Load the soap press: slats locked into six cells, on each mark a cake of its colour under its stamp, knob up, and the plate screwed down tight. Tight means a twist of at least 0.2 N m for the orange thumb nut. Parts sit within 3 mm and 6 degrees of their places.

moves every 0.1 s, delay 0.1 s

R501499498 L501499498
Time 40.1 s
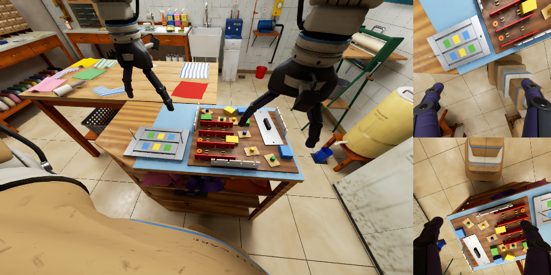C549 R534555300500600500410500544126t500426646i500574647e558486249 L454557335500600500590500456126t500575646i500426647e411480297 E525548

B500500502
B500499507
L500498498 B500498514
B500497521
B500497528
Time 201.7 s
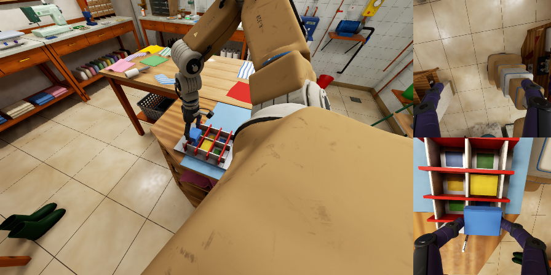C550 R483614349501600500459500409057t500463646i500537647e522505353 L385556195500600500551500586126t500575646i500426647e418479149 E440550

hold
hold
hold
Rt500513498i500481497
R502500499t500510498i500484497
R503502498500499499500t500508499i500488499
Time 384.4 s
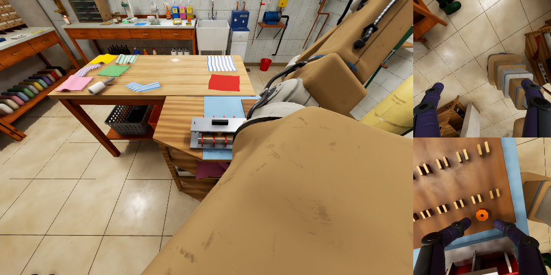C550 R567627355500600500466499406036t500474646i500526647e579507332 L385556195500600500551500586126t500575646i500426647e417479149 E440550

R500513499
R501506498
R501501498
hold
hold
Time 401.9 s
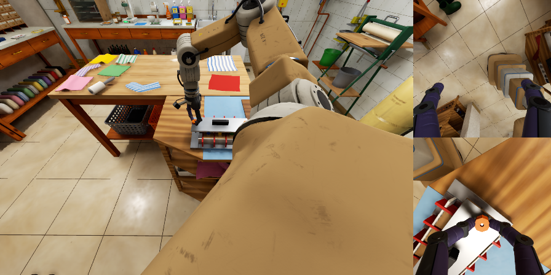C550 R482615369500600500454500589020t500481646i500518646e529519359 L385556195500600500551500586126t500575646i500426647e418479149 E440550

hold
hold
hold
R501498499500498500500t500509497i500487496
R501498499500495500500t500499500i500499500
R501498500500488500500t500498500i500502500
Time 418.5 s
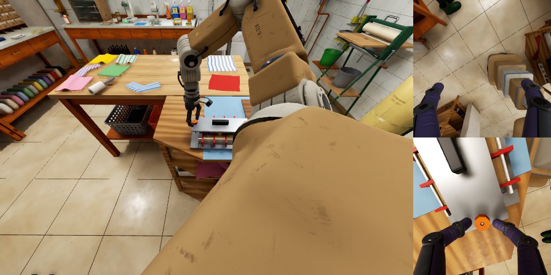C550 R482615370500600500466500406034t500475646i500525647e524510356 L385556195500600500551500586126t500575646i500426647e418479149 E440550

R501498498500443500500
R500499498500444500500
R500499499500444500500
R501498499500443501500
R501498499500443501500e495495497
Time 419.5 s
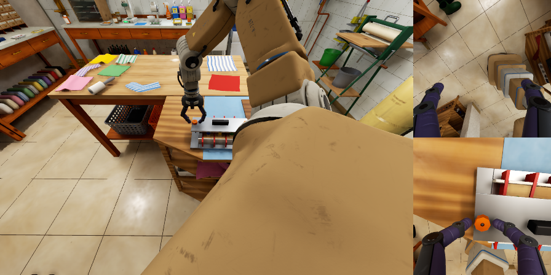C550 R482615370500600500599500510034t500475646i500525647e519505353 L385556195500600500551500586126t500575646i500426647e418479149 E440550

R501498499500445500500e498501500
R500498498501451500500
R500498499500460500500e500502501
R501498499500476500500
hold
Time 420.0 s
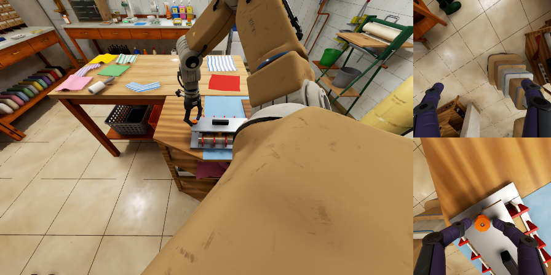C550 R482615370500600500554500584034t500475646i500525647e519505353 L385556195500600500551500586126t500575646i500426647e418479149 E440550

hold
hold
R500498499500502500500t500505500i500494500
R500498499500505500500
R501499499500512500500t500505500i500494500
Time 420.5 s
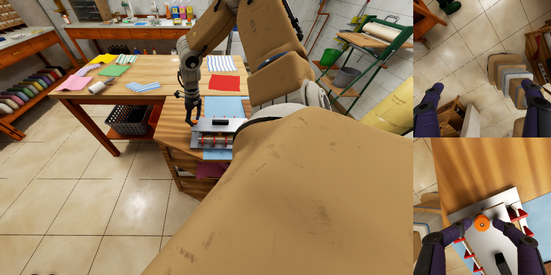C550 R482615370500600500548500588032t500475646i500525647e520505353 L385556195500600500551500586126t500575646i500426647e418479149 E440550

R501499499500519500500t500505500i500494500
R501499499500527500500t500501500i500498499
R501498499501534500500t500507498i500488496
R501498499501543500500t500513495i500479491
R500498498500551500500t500516494i500477490
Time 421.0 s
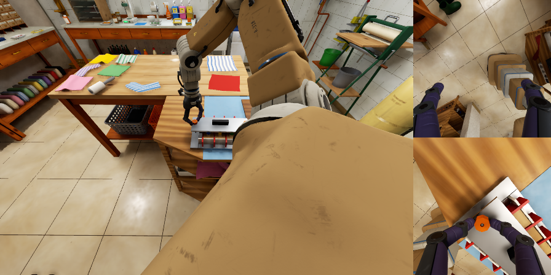C550 R482615370500600500577500563023t500480646i500519647e521507354 L385556195500600500551500586126t500575646i500426647e418479149 E440550

R500498498500555500500t500517493i500475489
R500498499500555500500t500516493e505510505
R500498499500554500500
R500498498500555500500
R500498498501556500500
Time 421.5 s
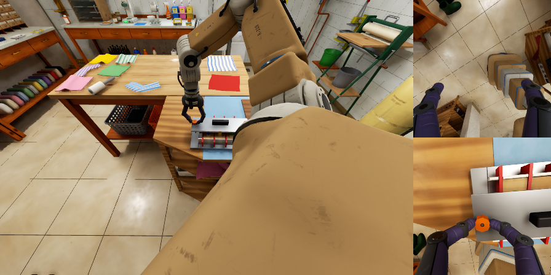C550 R482615370500600499597500475020t500482646i500518646e524511356 L385556195500600500551500586126t500575646i500426647e418479149 E440550

R500498498501556500500
R500498498500556500500
R500498499500555500500
R499498499500556500500
R499497499500556500500e502509503
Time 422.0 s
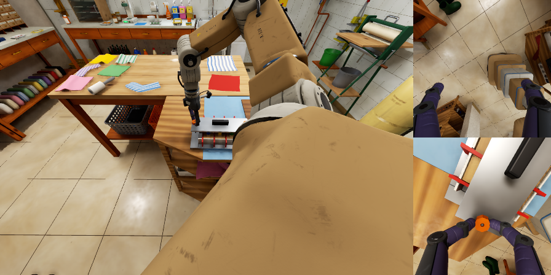C550 R482615370500600500531500405020t500482646i500518646e526514358 L385556195500600500551500586126t500575646i500426647e418479149 E440550

R499497499500555500500
R499498499500556500500
R499498499501556500500e499501500
R499497499501555500500
R499497499501556500500
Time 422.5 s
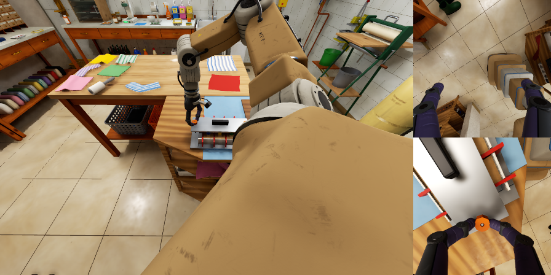C550 R482615369500600499438500422020t500482646i500518646e528518359 L385556195500600500551500586126t500575646i500426647e418479149 E440550

R499498499500556501500e498496499
R500498500500555501500
R500497500500555500500
R500497500500555500500e497500500
R500498500501556500500
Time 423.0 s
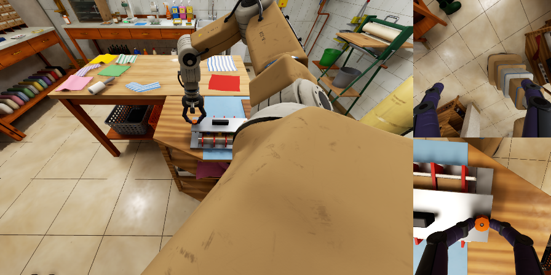C550 R482615369500600499402500520020t500481646i500518646e528518359 L385556195500600500551500586126t500575646i500426647e418479149 E440550

R500497499501556500500
R500497499500555500500
R501498500500549500500
R501498499500538500500
R501497499501523500500t500515494i500479491
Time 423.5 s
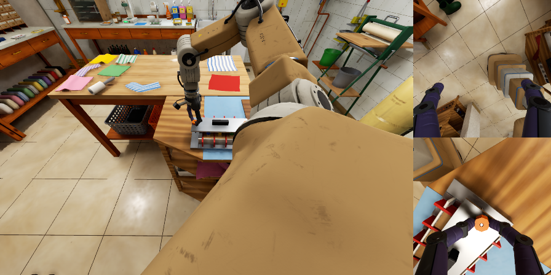C550 R482616369500600500451500587020t500481646i500517646e529519359 L385556195500600500551500586126t500575646i500426647e418479149 E440550

Rt500513495i500482493
Rt500508497i500489496
R501498499500500500500t500510496i500487495
Rt500508497i500489496
R501498499500498500500t500503499i500496499
R500498499500495500500t500499500i500501500
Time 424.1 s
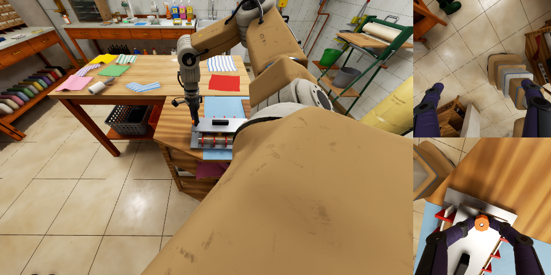C550 R482616370500600500469500595021t500480646i500518647e529519359 L385556195500600500551500586126t500575646i500426647e418479149 E440550

R500498499500489500500t500497500i500503500
R501498499500481500500t500495500i500505500
R501498499500473500500t500495500i500506500
R501499498500466500500t500497500
R500499498500457500500
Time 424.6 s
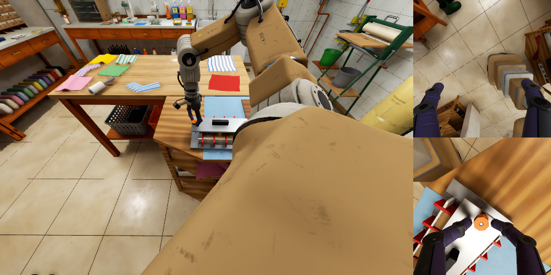C550 R482615370500600500441500580032t500474646i500523647e528518359 L385556195500600500551500586126t500575646i500426647e418479149 E440550

R500498499500449500500t500501500i500501500
R501498499500444500500e497497499
R501498499500444500500
R501499499500443500500
R501498499500444500500
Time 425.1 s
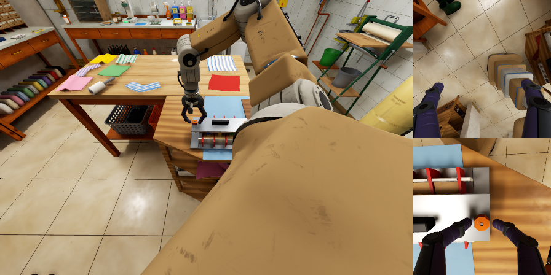C550 R482615370500600500400500500034t500475646i500525647e527516358 L385556195500600500551500586126t500575646i500426647e418479149 E440550

R501498498500445500500
R500498498500445500500
R500499498500443500500
R501498499500444500500
R501498499500444500500
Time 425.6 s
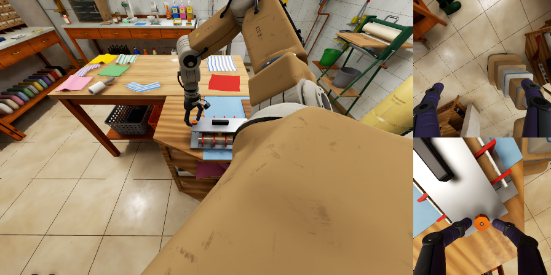C550 R482616369500600500446500416034t500475646i500525647e525512357 L385556195500600500551500586126t500575646i500426647e418479149 E440550

R501498499500444500500
R500498499500444500500
R501498499500443500500
R501499499500444500500
R501499499500443501500
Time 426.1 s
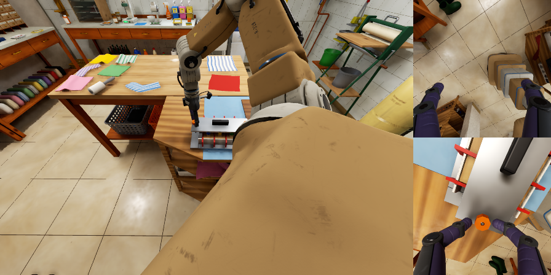C550 R482616370501600500551499414034t500475646i500525647e521507354 L385556195500600500551500586126t500575646i500426647e418479149 E440550

R500498499500444501500e495496497
R501498499500444500500
R501498498500445500500e496499499
R501498498500445500500
R501499499500445500500e500502501
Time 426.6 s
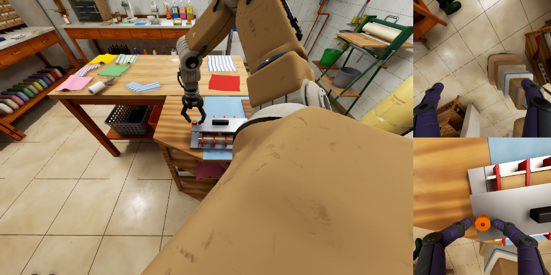C550 R482615369500600500599500486034t500475646i500525647e519505353 L385556195500600500551500586126t500575646i500426647e418479149 E440550

R501499499500444500500
R501499499500443501500e501503501
R501498499500444501500e500501500
R501498499500444500500e500502501
R500498499500445500500
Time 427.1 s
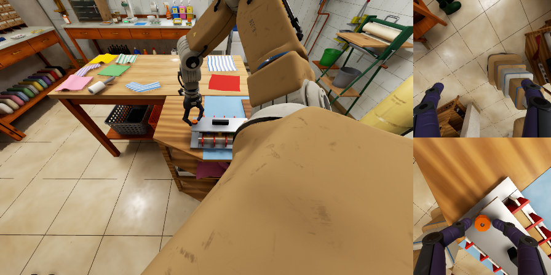C550 R482615369500600500565500576034t500475646i500525647e520505353 L385556195500600500551500586126t500575646i500426647e418479149 E440550

R500498499500452500500
R501498499500460500500
R501498499500477500500
hold
R501499499
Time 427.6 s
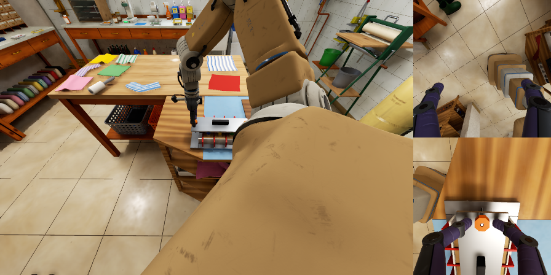C550 R482615370500600500504500600034t500475646i500525647e517503352 L385556195500600500551500586126t500575646i500426647e418479149 E440550

hold
Rt500505500i500495500
hold
Rt500505500i500495500
Rt500505500i500494500
Rt500500499i500494500
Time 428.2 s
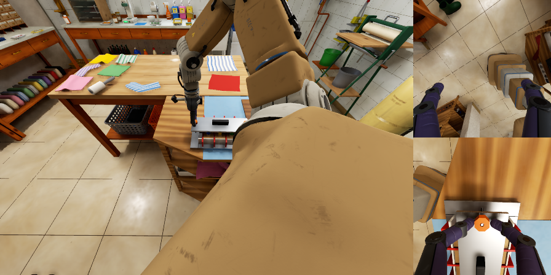C550 R482615369500600500505500600025t500479646i500521647e517503352 L385556195500600500551500586126t500575646i500426647e418479149 E440550

Rt500504499i500493498
Rt500513495i500481492
Rt500522491i500470485
R500498499500501500500t500524489i500467482
R500498499500509500500t500524489
R501498499501519500500
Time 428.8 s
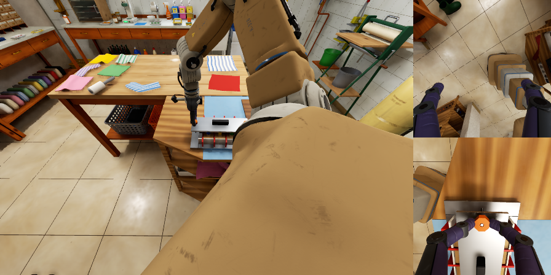C550 R482615370500600500506500600020t500481646i500518646e517503352 L385556195500600500551500586126t500575646i500426647e418479149 E440550

R501498499501529500500i500467483
R501498499500535500500
R500498499500537500500
R500498499500537500500
R500498499500537500500
